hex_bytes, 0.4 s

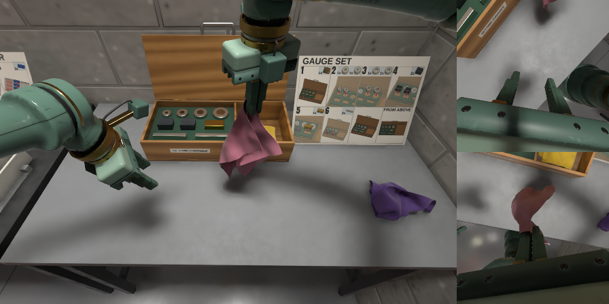R 48 259 329, -1 100 0, 91 1 42, 2. L -170 377 258, 26 94 21, 48 6 -88, 45. Base. Head 0 50. Camera 602, 0 77 64, 100 0 0

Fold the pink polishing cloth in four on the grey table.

7EF88F7DE8047F5B9DFFD9B189C77085F961770974800800800800800
